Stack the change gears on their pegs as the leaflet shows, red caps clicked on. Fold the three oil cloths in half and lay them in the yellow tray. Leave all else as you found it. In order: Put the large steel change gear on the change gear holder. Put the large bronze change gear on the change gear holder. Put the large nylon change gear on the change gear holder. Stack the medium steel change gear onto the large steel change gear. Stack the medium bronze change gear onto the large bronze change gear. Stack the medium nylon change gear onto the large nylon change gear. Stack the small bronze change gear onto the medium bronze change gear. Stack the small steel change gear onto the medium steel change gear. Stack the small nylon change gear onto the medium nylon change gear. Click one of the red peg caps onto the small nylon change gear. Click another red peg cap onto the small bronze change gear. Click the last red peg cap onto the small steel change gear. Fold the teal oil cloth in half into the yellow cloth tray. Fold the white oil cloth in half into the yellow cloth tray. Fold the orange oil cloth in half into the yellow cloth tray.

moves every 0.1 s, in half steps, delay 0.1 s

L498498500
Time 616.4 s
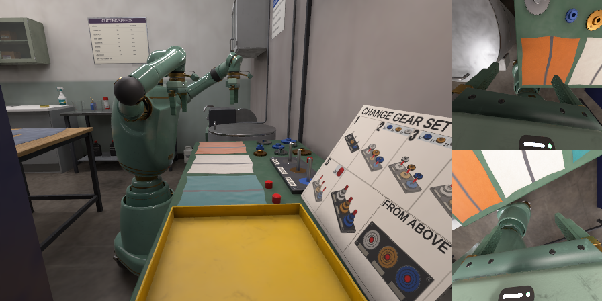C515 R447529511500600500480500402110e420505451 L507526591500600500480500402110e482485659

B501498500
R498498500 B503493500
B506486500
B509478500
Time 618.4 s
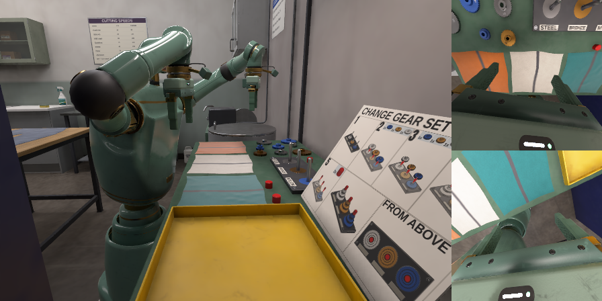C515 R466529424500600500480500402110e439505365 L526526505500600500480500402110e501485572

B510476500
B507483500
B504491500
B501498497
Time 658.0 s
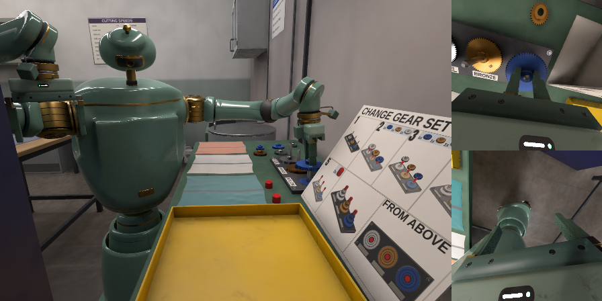C515 R398529390500600500419500441110e337505364 L563564435510599500504500400025e542529504

L498536502e498526502
L498536502
L500534502
L500528502
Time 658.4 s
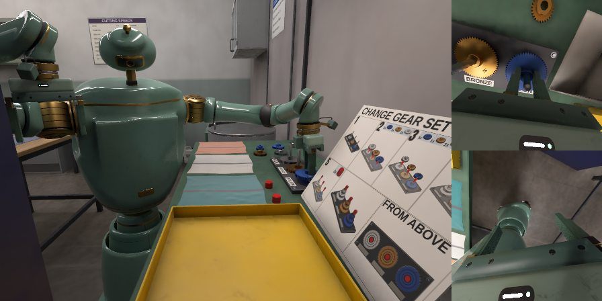C515 R397529390500600500419500441110e337505364 L563572435510600500504500400025e541534504

L498520502
L498512502
L500506502
hold
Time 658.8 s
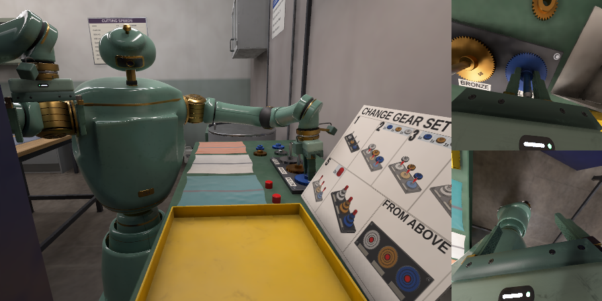C515 R397529390500600500419500441110e337505364 L563575435510600500504499400025e541535505

hold
hold
L500504502502500498521
L500502502
hold
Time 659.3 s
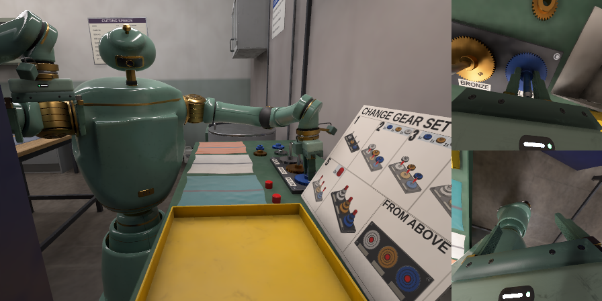C515 R397529390500600500419500441110e337505364 L563575435511599500504500400045e541535505

hold
hold
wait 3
L498470498
L498438498
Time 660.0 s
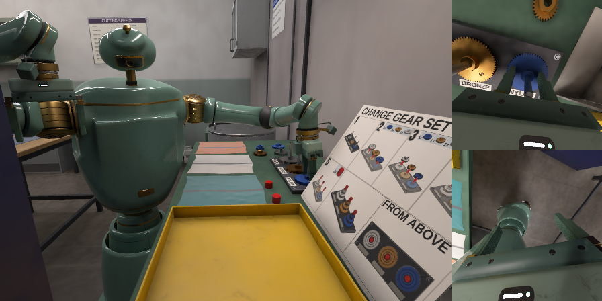C515 R397529390500600500419500441110e337505364 L563575435511599501504500400046e541534504

L500418500
L500420504
L499424516500500502500
L499434532
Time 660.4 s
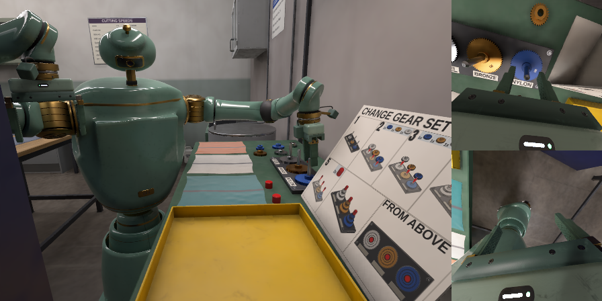C515 R397529390500600500419500441110e337505364 L563558435511599500504500400046e542525504

L500460564
L498488593500500500500
L497504605
L497506605
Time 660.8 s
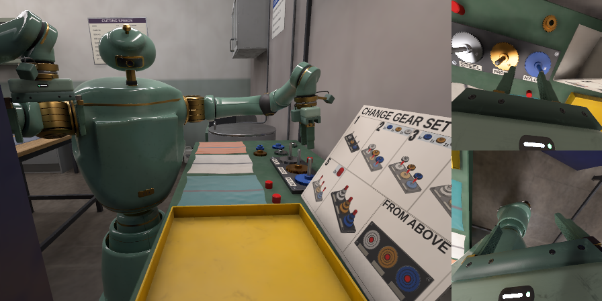C515 R397529390500600500419500441110e337505364 L563551450511599500504500400046e540522520

L497504605
L497504605
L499506606
L499504604
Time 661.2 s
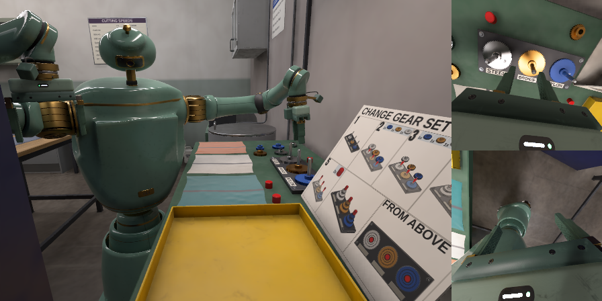C515 R397529390500600500419500441110e337505364 L563552472511599500504499400046e534522540

L497504605
L497504605
L499504604
L497504605e441506565
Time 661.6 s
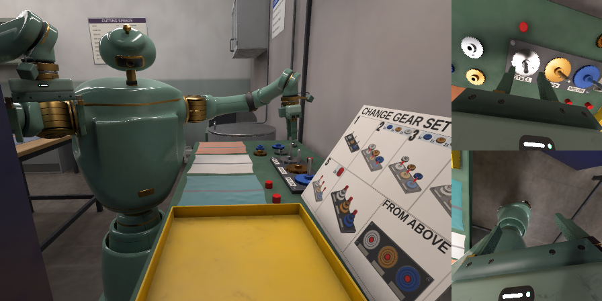C515 R397529390500600500419500441110e337505364 L562553495511599500504500400046e522521558

L497506603e439508559
L497510603500500502500e437510556
L498520591e444514545
L498532574e453520534
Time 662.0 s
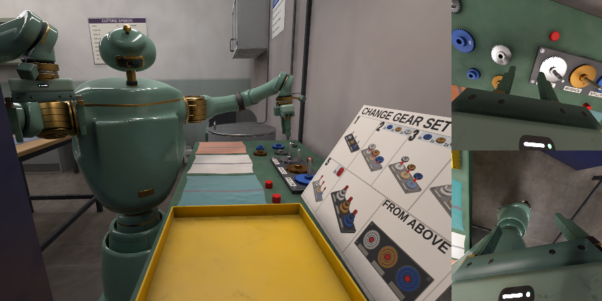C515 R397529390500600500419500441110e337505364 L562555516510599500504499400046e509524569

L499544558e462524525
L498552544e471530517
L499556534
L499552530
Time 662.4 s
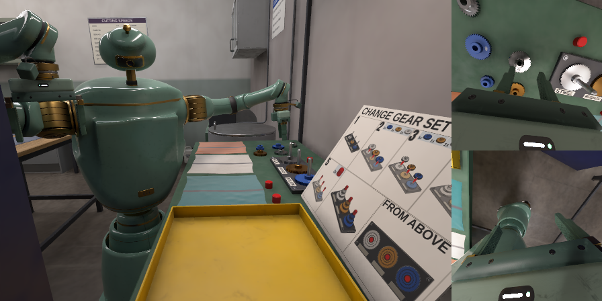C515 R397529390500600500419500441110e337505364 L562565528510599500504500400046e502530573

L498532518
L499510506
L500500500
hold
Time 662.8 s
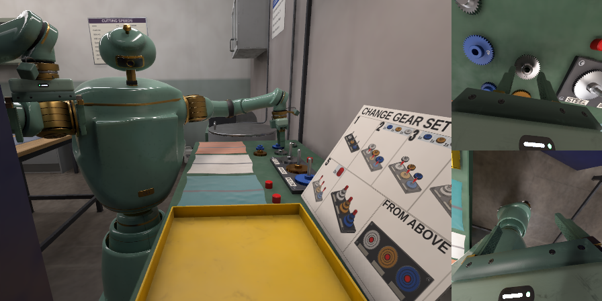C515 R397529390500600500419500441110e337505364 L562571531510599500504500400046e500532574

hold
hold
L500512500
L502526498
L502530500e500516498
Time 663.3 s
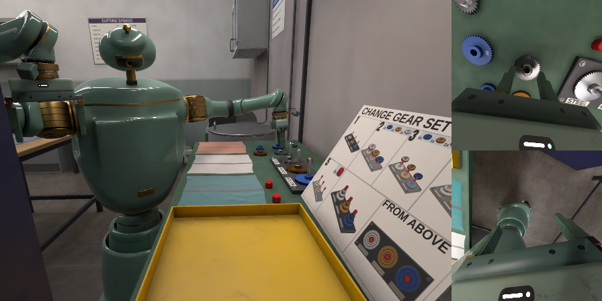C515 R397529390500600500419500441110e337505364 L562574531510599500504500400046e500533574

L502524500e500516498
L500518500e500512498
L498512500
L498506500
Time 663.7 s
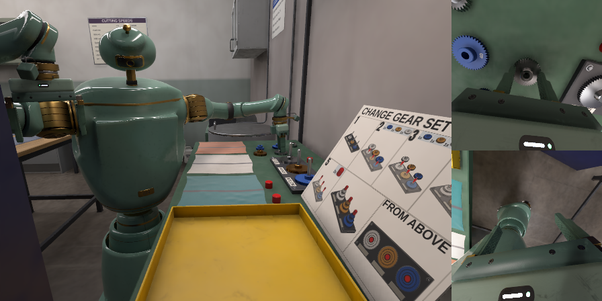C515 R397529390500600500419500441110e337505364 L562578531510599501504500400046e499535574

hold
L500500500
L500500500500500500468
hold
hold
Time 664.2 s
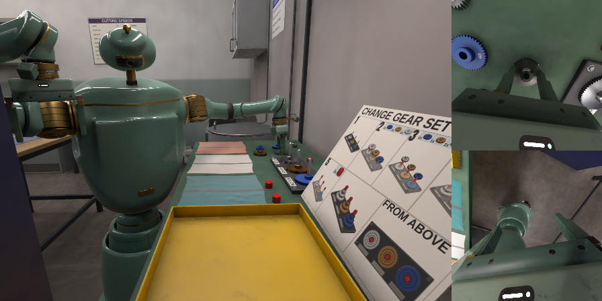C515 R397529390500600500419500441110e337505364 L562578531511599501504500400027e499535574

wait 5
L500500500
hold
hold
L500472498
L502444496e508476499
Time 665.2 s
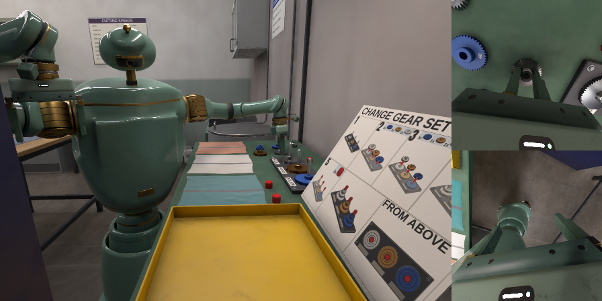C515 R398529390500600500419500441110e337505364 L563577531510599500504500400026e499534574

L499430494e512472497
L499428494e517472492
L501428490
L500432480
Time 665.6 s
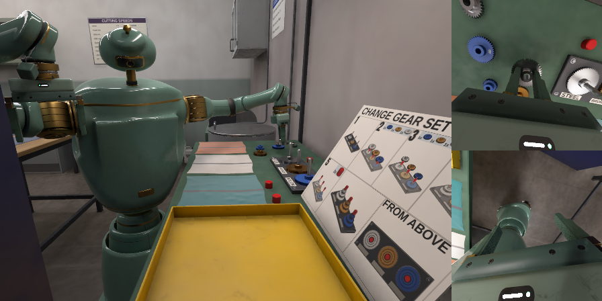C515 R397529390500600500419500441110e337505364 L563562529510599500504500400026e503528573

L499440462
L499450442e538470475
L499466422e551484463
L500482408
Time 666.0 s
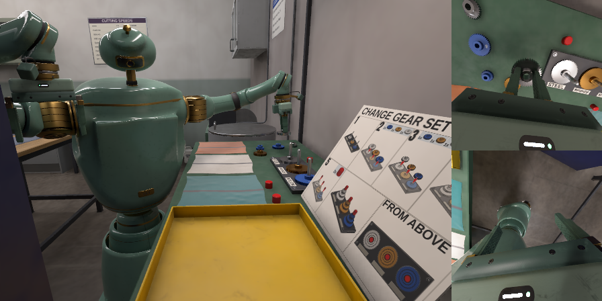C515 R397529390500600500419500441110e337505364 L562552517510599500504500400026e511522568

L500492404
L498498408
L497502420500500498500
L499506436
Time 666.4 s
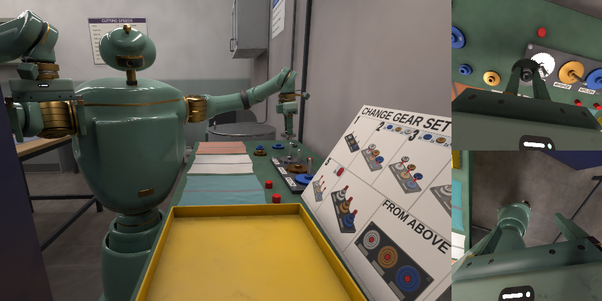C515 R398529390500600500419500441110e337505364 L562552498510599501504501400026e522520557

L498510450
L499510462
L498506480
L499500494
